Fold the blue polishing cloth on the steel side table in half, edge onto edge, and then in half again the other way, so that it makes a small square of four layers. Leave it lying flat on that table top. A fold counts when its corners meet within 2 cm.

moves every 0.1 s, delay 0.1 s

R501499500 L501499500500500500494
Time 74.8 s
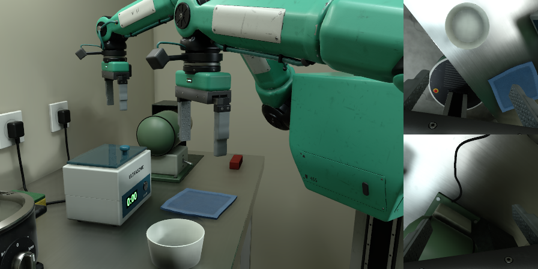C513 R437540513500600500449500586110e513462463 L499541404501600500449500586110e561499336

L502499506500502500500
L503500515500505500482
L504501531500510500500
L505503546500515500484
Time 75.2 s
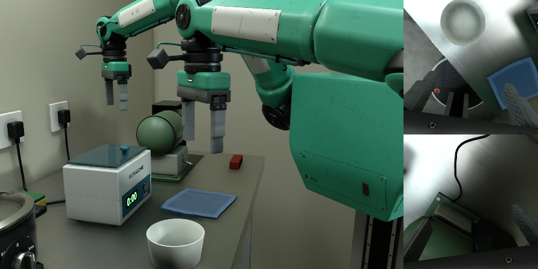C513 R437540513500600500449500586110e513462463 L500541408501600500453500588091e560499337

L506506557500518500500
L506510561500520501485
L506515561500521501500e472504539
L507519559500521500486e474507540
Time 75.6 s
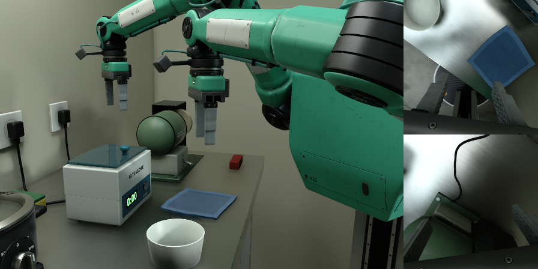C513 R437541513500600500449500586110e513462463 L501545432500600500478500598060e549499350

L507526556501521500500e474513540
L506534552501521500500
L505542544501520500500
R502499499 L505549536500520501500
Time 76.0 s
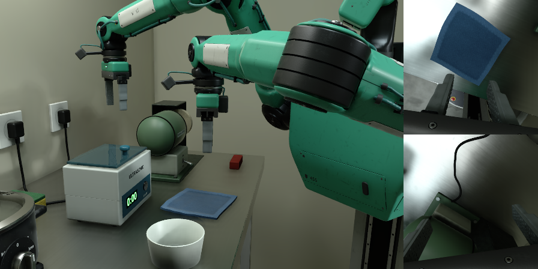C513 R437540513500600500449500586110e513462463 L503558455501600500509500600046e538504367

L503550525500519501500
L503546515501517500500
L502535506501512500500
L502523502500508501500
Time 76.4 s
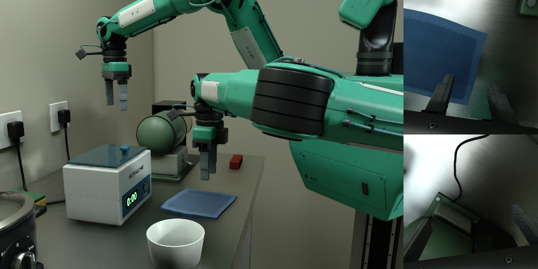C513 R437541513500600500449500586110e513462463 L504579465501600500536500593046e531518376

L502512500500504501500
hold
L501500499
L501499500500500500500
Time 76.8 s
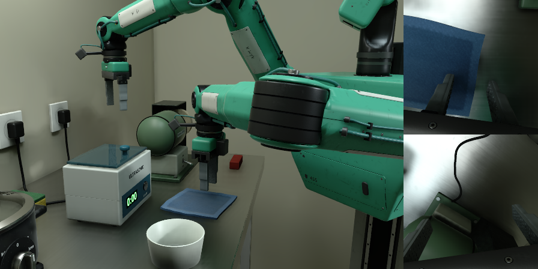C513 R437541513500600500449500586110e513462463 L504583465500600500540500592046e531520376

hold
L502500500
L504502499
L505504499
L505504499
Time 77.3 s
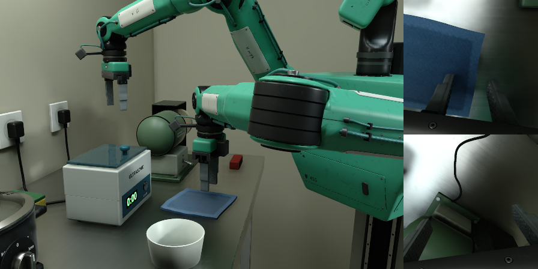C513 R437541513501600500449500586110e513462463 L505584465500600500540500592046e531520376

L504504499
L503504499
L502505499
L501505500
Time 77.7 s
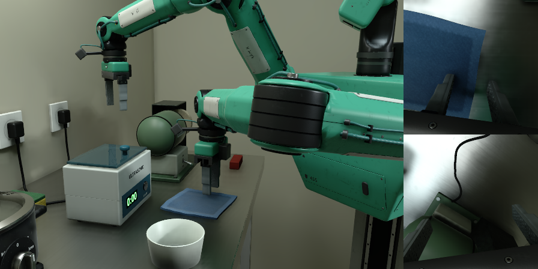C513 R437541513500600500449500586110e513462463 L506586465500600500540500592046e531521376

L501505500
L501505500
L502505500
L501499500
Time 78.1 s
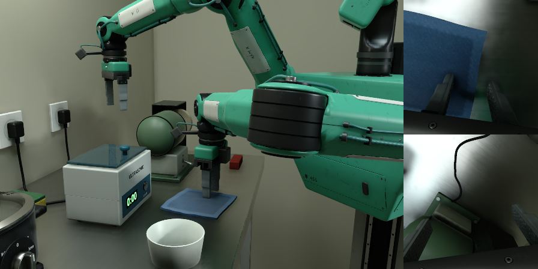C513 R437540513500600500449500586110e513462463 L506588465500600500540500592046e531522376

hold
hold
hold
hold
hold
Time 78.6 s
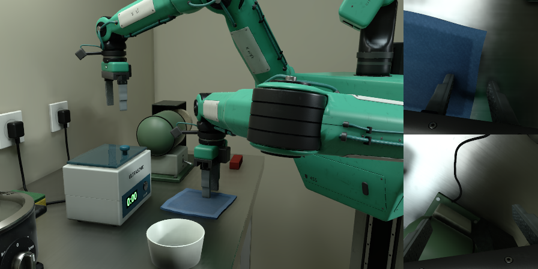C513 R437541513500600500449500586110e513462463 L506587465500600500540500592046e531522376

L501500497500500500490
L500501495500500500478
L499501494
L498501494501500500490
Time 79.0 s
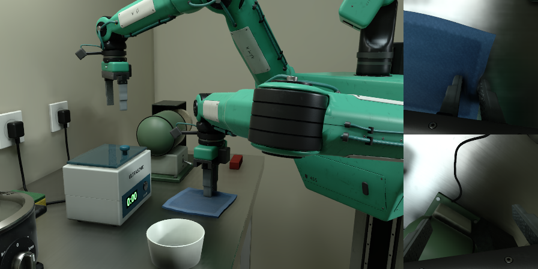C513 R437540513500600500449500586110e513462463 L505587464500600500540500592024e531522375

L498501493500500500490
L498501493500500500493
L498501493500500500493
L499501495
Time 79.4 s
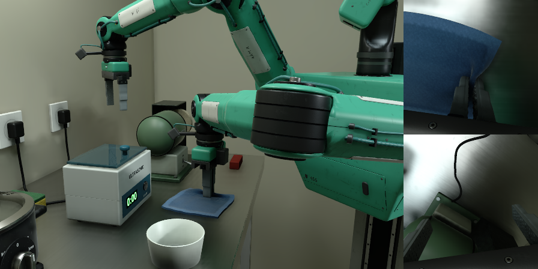C513 R437541513500600500449500586110e513462463 L504588462500600500540500592007e531522373

L500501497
L500499498
L500490496
L498481493501500499500
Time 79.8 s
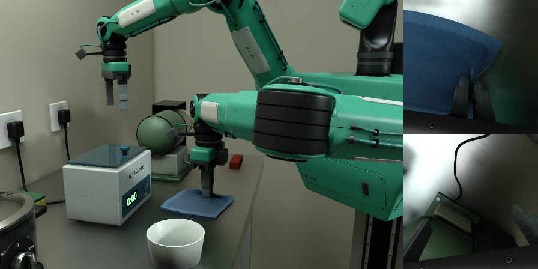C513 R437541513500600500449500586110e513462463 L504587460500600500540500592007e532522372

L496476488506500497500
L494478484512500495500
L493484481516500494500
L492490481515500494500
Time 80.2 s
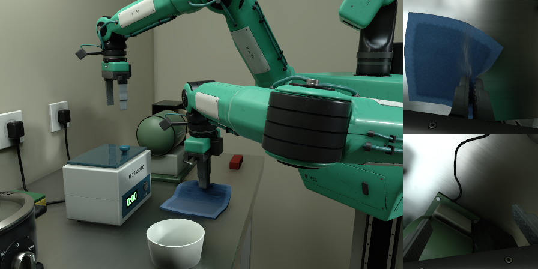C513 R437540513500600500449500586110e513462463 L501578454506599515539484591006e536524361

L495495488510500496500
L499498496504500498490
hold
hold
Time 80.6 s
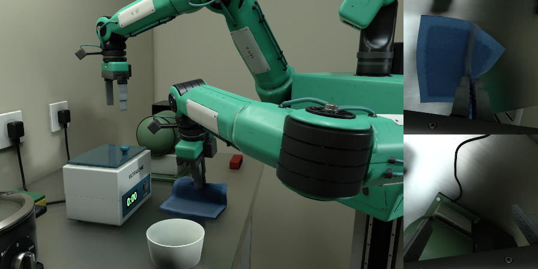C513 R437541513501600500449500586110e513462463 L499577451511597524538474589004e538529356

hold
hold
hold
L502499500
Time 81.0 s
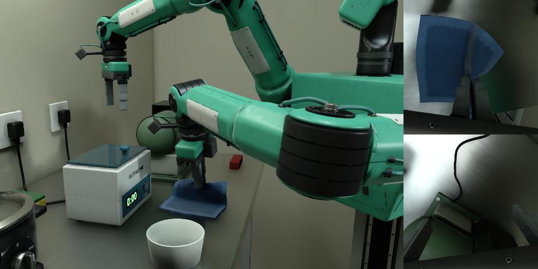C513 R437541513500600500449500586110e513462463 L499577451510597524538474589004e538529356

L503498500
hold
hold
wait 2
L496501492507500498500
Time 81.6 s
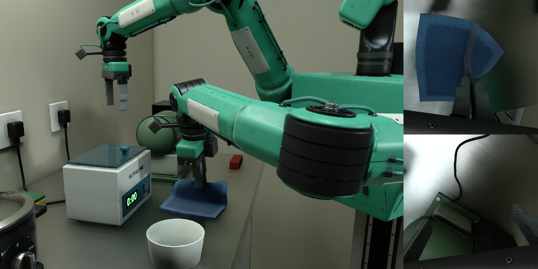C513 R437541513500600500449500586110e513462463 L500577451510597523538474589004e538528356

L491503485513500495500
L491508480516500493500
L493512482516500493500
L495514487515500494500
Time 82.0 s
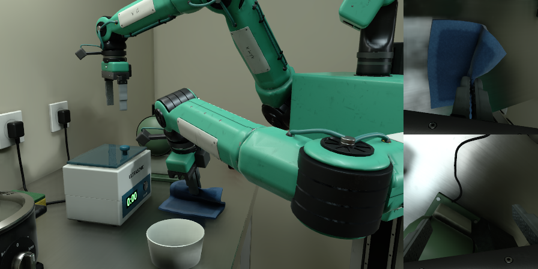C513 R437541512501600500449500586110e513462463 L496579445517590540536456583004e541537349

L497512491512500495516
L499505494507500497500
L499498496502500499509
L500495497
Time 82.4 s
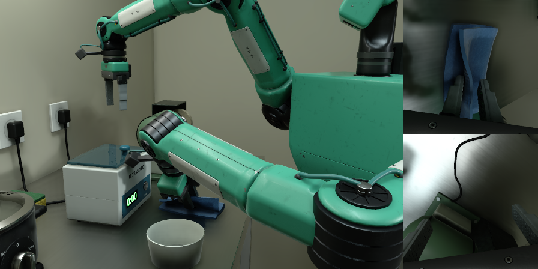C513 R437540513500600500449500586110e513462463 L494583441523582553532443575022e545548344

L499495496
L498492492
L497489490500499500500
L498489492498495500500
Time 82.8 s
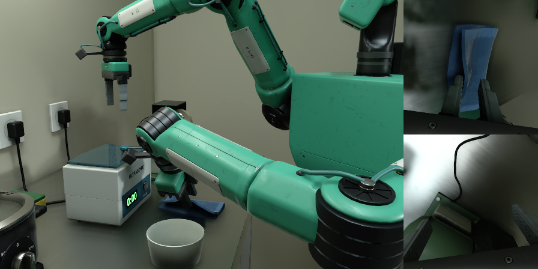C513 R437541513501600500449500586110e513462463 L493580438522582552532443576022e546547343

L499491497496489499508
L500490500492481497500e502479495
L500489502489474496505
L501488504487469495500
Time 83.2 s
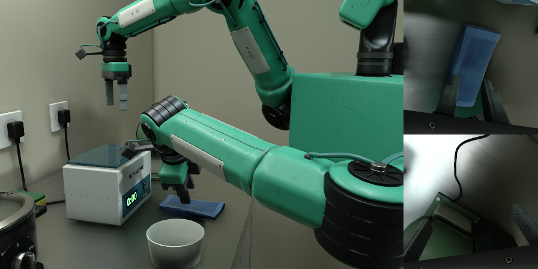C513 R437541513501600500449500586110e513462463 L492576438515586549514449585035e546542342

L503489506487467495506
L504494509487467495500
L505498510486466494505
L506503509486466494500
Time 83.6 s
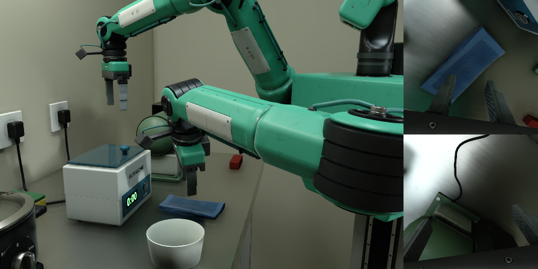C513 R437540513500600500449500586110e513463463 L493573441501594535468467589046e545528344

L506507508486467495500e491470523
L505511505487466495500e491473525
L504513503487467495500
L503512500488471495500
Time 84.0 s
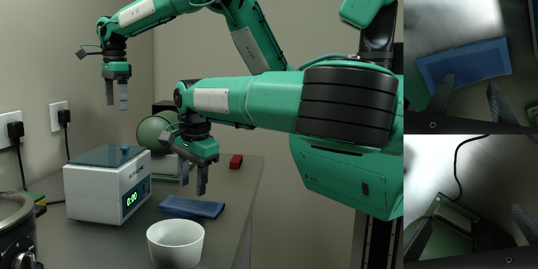C513 R437541513500600500449500586110e513462463 L495577444497599514427488567046e542515353

L503509499490476496500
L503507499493483498500
L502504499496489499500
L501501499
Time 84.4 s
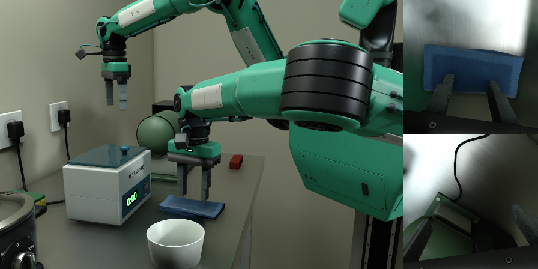C513 R437541513501600500449500586110e513463463 L495582444500600500409500541046e538509362

hold
L502500500500500500500
hold
L501499500500500500540
L500501499500500500540
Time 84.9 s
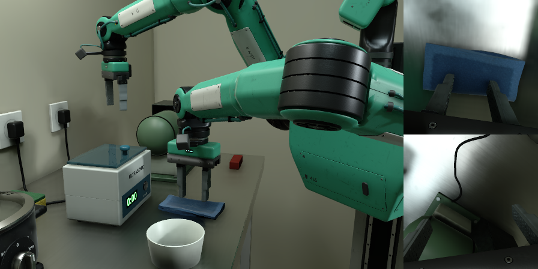C513 R437541513500600500449500586110e513463463 L495582443500600500408500540046e538509363

L499503498500500500540
L498504497500500500531
L498503497
L498503498500499500500
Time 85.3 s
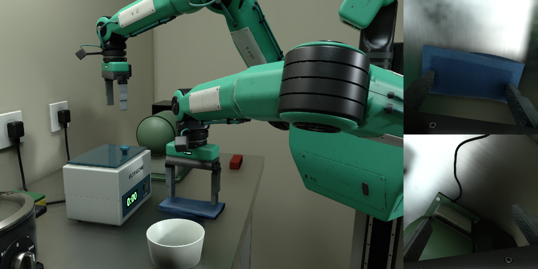C513 R437541513500600500449500586110e513463463 L494583443500600500408501540100e538510362

L500504499
L501505500
L501505500
L501505500
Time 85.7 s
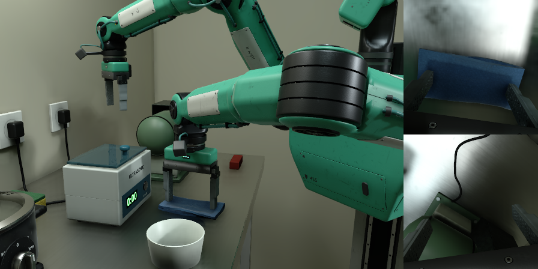C513 R437541513500600500449500586110e513463463 L494585442501600500408501539100e538511362

L501505499
L501505499
L501499500
hold
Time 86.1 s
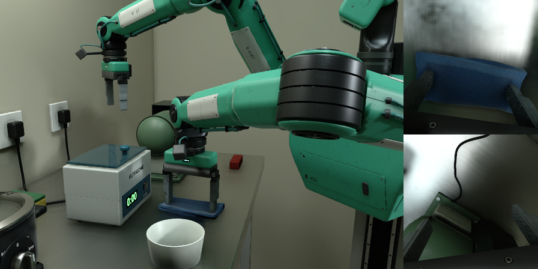C513 R437540513500600500449500586110e513462463 L494587442500600500408500539100e537512362

hold
hold
hold
hold
L501501499500500500494
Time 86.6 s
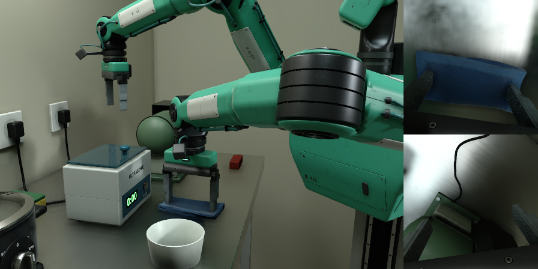C513 R437541513500600500449500586110e513463463 L494586442500600500408501539100e537512363

L501501498500500500490
L501501498500500500490
L501501498500500500490
L501501498500500500490
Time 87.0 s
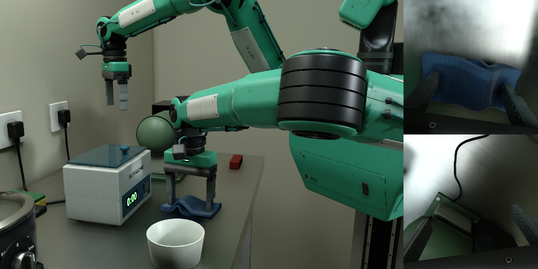C513 R437540513500600500449500586110e513463463 L493587442501600500408501539080e538512362

L500501497500500500490
L500501497500500500490
L501500498500500500490
L501500498500500500490
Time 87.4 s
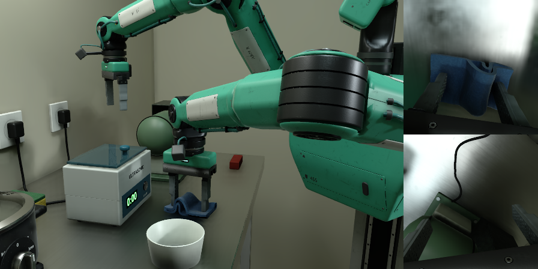C513 R437541513500600500449500586110e513463463 L493587441501600500408501539060e538512362

L501501498500500500490
L500501498500500500490
L500501498500500501490
L501501498500500501490
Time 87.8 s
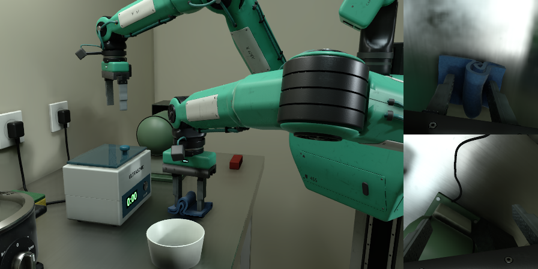C513 R437540513500600500449500586110e513463463 L493587441500600500408500539041e538513361

L501500498500500500490
L501500498500500500490
L501501498500500500490
L501501499500500500490
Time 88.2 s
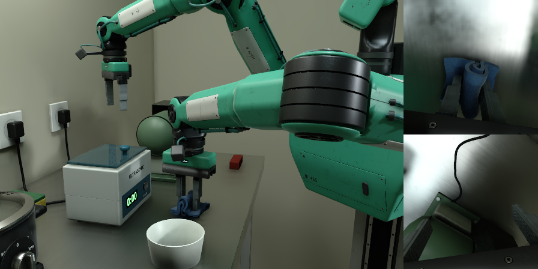C513 R437541513500600500449500586110e513463463 L493587441500600500408500539021e538512361

L501501499499500500490
L501501499499500500492
L501501499500500500493
L501501499500500500493
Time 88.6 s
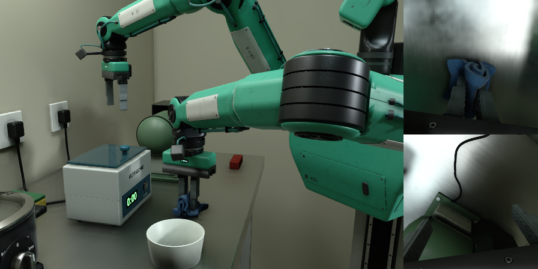C513 R437541513500600500449500586110e513463463 L493587441500600500408500539013e538512361

L501501499500500500494
L501501499500500500494
L501497499
L502491499
L502485500501499503500
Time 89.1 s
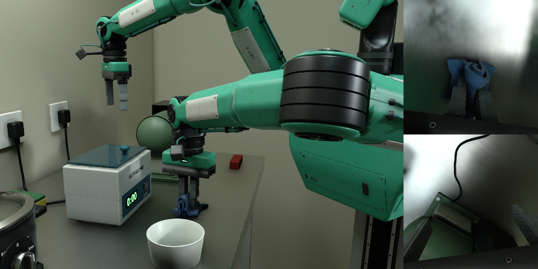C513 R437541513500600500449500586110e513463463 L493586440501600500408501539012e538512361

L502479500502499507500
L501481501503499510500
L501488503504498511500
L501493506506497515500
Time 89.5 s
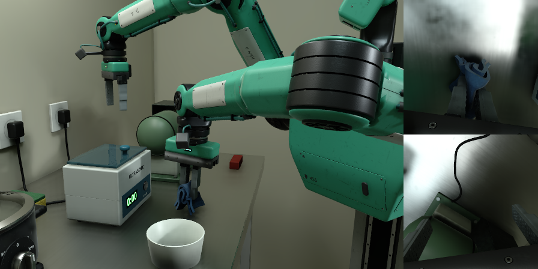C513 R437540513501600500449500586110e513463463 L493579441492600502408492538012e541508358

L501492510508497522500
L501492512509496527500
L501493513510496530500
L501496514510496530500
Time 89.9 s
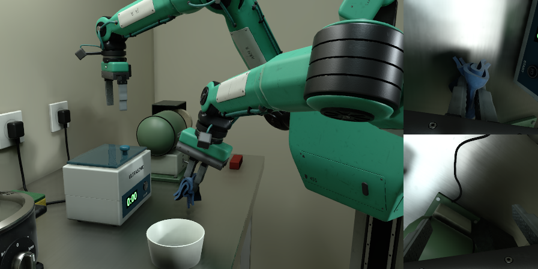C513 R437541513501600500449500586110e513463463 L492577444464593511413462531011e545504354

L501498514510496530500
L501501513510496528500
L500501511509497525500
L500501508507497519500
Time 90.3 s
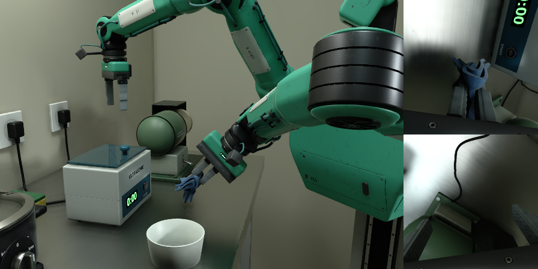C513 R437541513501600500449500586110e513463463 L493576451426564519438423518010e543512353

L501500506505498513500
L502502503503499508500
L503506501
L505509499500500498500
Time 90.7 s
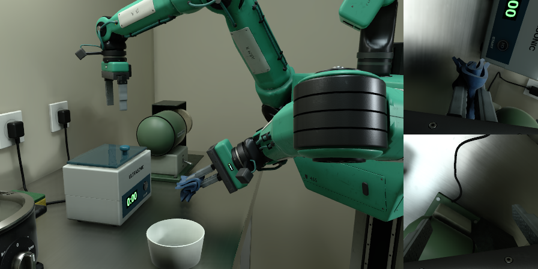C513 R437541513501600500449500586110e513463463 L493577453416551521451414512010e540518354

L506509498498500493514
L505506498498500493500
L503502500499500496500
hold
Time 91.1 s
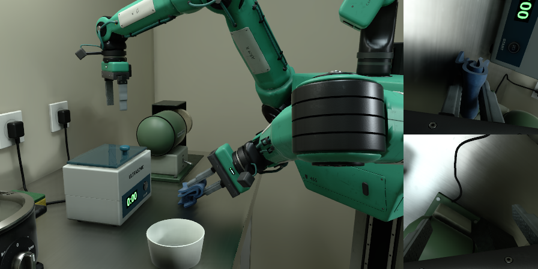C513 R437540513500600500449500586110e513463463 L494581452420556520445417513024e540519354

hold
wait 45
L501499499500500500522
L503499498498500493500
L507499498495500482540
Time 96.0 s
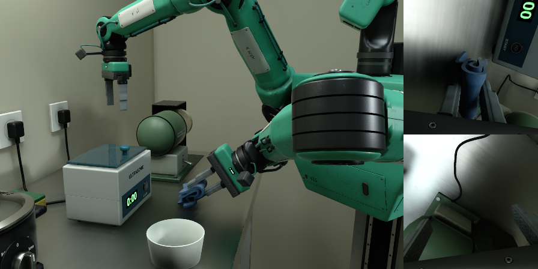C513 R437541513500600500449500586110e513463463 L494581453421557520444418513028e540518354

L511497498493500475500
L518499497492500470507
L517493496492500469500
L516489496492500468478
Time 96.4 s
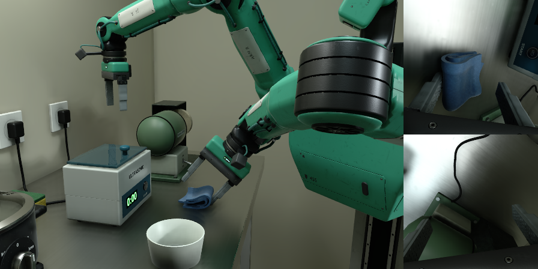C513 R437541513501600500449500586110e513463463 L499580451448584512418446520072e542505357

L510488498493500469500
L502488501493500471460
L499491505494500476472
L500497511496500483500
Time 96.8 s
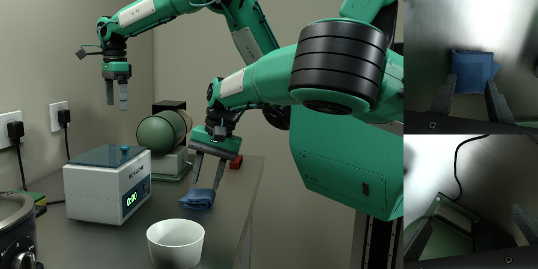C513 R437541513500600500449500586110e513463463 L501576451488599503404488524022e539505365

L502500511498500491500
hold
hold
hold
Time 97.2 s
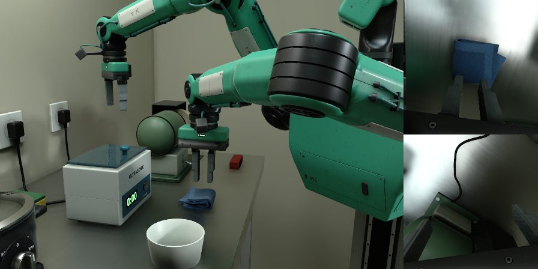C513 R437541513501600500449500586110e513463463 L501575454500600500403500524022e537506369

L501500499500500500540
L499499497500503500540
L497498493500507500540
L496498489500510500540
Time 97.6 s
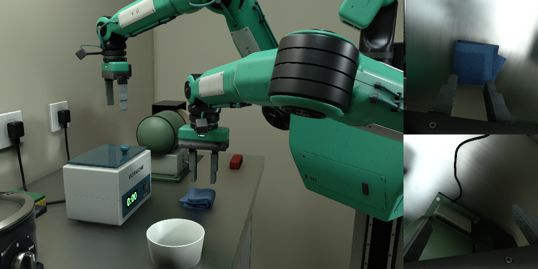C513 R437541513501600500449500586110e513463463 L500575453500600500404500527058e537507368

L495500487500511500539
L495503487500510501500
L496506490500509501500
L498509494500506500500
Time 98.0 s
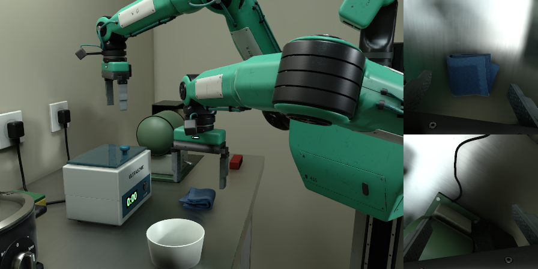C513 R437541513500600500449500586110e513463463 L498576449500600500408500539104e537508365

L499512496500503500500
L500515498
L501516499500501500500
L502514499
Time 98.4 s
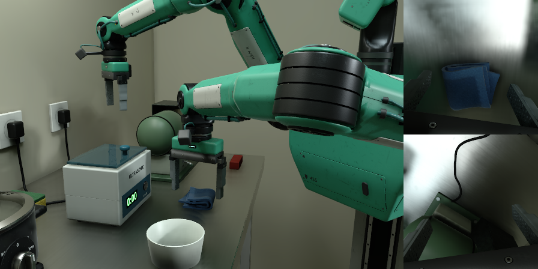C513 R437541513501600500449500586110e513463463 L497581447500600500411500545104e537512364

L502511500
L501508500
L501505500500500500491
L502502499
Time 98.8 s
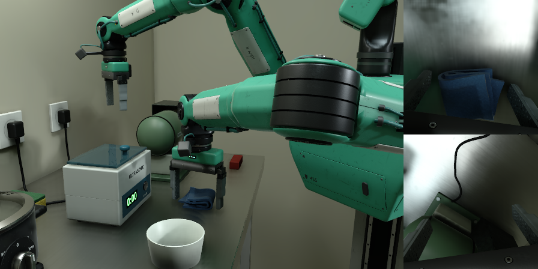C513 R437541513500600500449500586110e513463463 L497587447500600500411500545104e536515364

L503500499500500501488
L503499498
L503498498500500500493
L503499499
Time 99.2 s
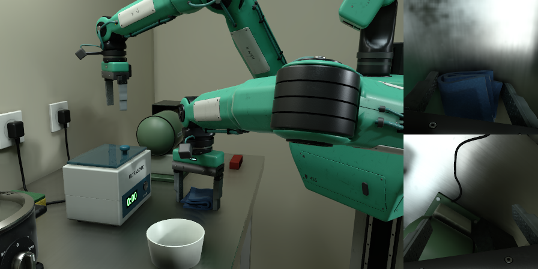C513 R437541513500600500449500586110e513463463 L498587447500600500411500545080e536515363

L503499499500500500496
L503499499
L503499499500500500496
L503499499
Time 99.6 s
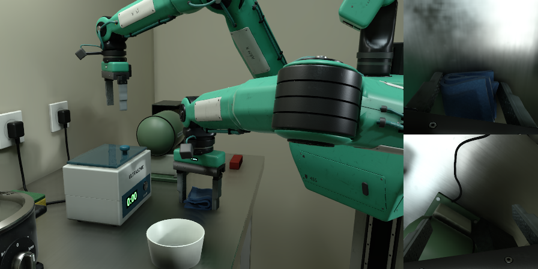C513 R437541513501600500449500586110e513463463 L498587446500600500411500545072e537515363

L503499499
hold
hold
hold
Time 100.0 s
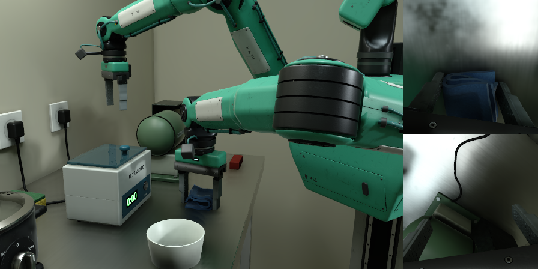C513 R437541513501600500449500586110e513463463 L499587446500600500411500545072e537515362

L502498499500500500508
L502497500500500500518
hold
L501497500500500501504
